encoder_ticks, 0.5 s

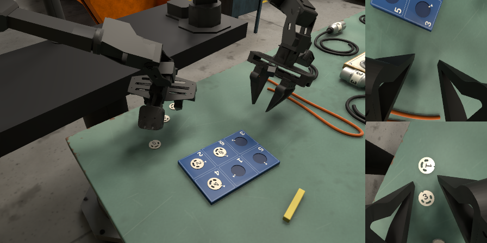R joints 50 49 61 26 66 94, 363 18 24, -24 34 -91, 81 58 0, 38. L joints 26 44 63 22 66 104, 541 163 55, -3 -36 -93, -100 7 0, 38. Camera 786 -318 444, -56 51 -66, 68 73 -2
2616,2606,2743,2345,2796,3122,38,2340,2553,2761,2294,2804,3230,38

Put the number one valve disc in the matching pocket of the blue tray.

2635,2629,2723,2384,2766,3145,38,2340,2553,2761,2294,2804,3230,38
